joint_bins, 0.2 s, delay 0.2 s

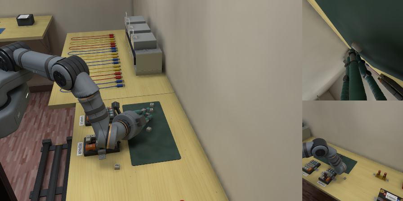R joints -54 96 79 78 51 90 -93, 622 75 27, 56 77 -31, -19 -25 -95, 22. Torso joints 776. Base. Camera 486 -831 687, 14 83 -54, 98 -17 -1

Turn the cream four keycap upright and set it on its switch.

128 128 129 127 128 128 128 38 128 128 128 128
